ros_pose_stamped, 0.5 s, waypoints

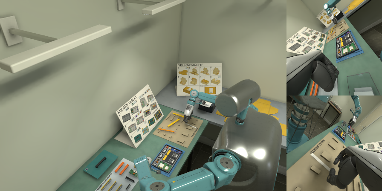R 454 -372 30, 0 0 -100, 8 100 0, 7, tips 17 31 106, 18 63 108, 7 43 75. L 457 220 71, 0 0 -100, -42 91 0, 0, tips 21 -44 80, 17 -47 124, 6 -43 74. Base. Camera 14 922 1145, 46 -70 -55, -84 -54 -2
right_pose: {position: {x: 0.4544, y: -0.3716, z: 0.0305}, orientation: {x: -0.038, y: -0.999, z: -0.001, w: 0.002}}
right_gripper: {position: 0.0073}
right_thumb: {thumb_x: 0.0174, thumb_y: 0.0309, thumb_z: 0.1062}
right_index: {index_x: 0.0180, index_y: 0.0628, index_z: 0.1079}
right_middle: {middle_x: 0.0066, middle_y: 0.0434, middle_z: 0.0746}
left_pose: {position: {x: 0.4572, y: 0.2198, z: 0.0711}, orientation: {x: 0.217, y: -0.976, z: -0.002, w: 0.001}}
left_gripper: {position: 0.0000}
left_thumb: {thumb_x: 0.0211, thumb_y: -0.0439, thumb_z: 0.0802}
left_index: {index_x: 0.0173, index_y: -0.0474, index_z: 0.1244}
left_middle: {middle_x: 0.0059, middle_y: -0.0432, middle_z: 0.0742}
base: {forward: 0.0000, left: 0.0000, turn_left: 0.000}

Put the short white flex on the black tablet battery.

right_pose: {position: {x: 0.4308, y: -0.3704, z: 0.0207}, orientation: {x: -0.042, y: -0.999, z: -0.003, w: -0.001}}
right_gripper: {position: 0.0074}
right_thumb: {thumb_x: 0.0173, thumb_y: 0.0307, thumb_z: 0.1062}
right_index: {index_x: 0.0172, index_y: 0.0621, index_z: 0.1079}
right_middle: {middle_x: 0.0066, middle_y: 0.0435, middle_z: 0.0747}
left_pose: {position: {x: 0.4570, y: 0.2198, z: 0.0714}, orientation: {x: 0.217, y: -0.976, z: -0.002, w: 0.001}}
left_thumb: {thumb_x: 0.0214, thumb_y: -0.0442, thumb_z: 0.0805}
left_index: {index_x: 0.0165, index_y: -0.0482, index_z: 0.1248}
left_middle: {middle_x: 0.0058, middle_y: -0.0432, middle_z: 0.0741}
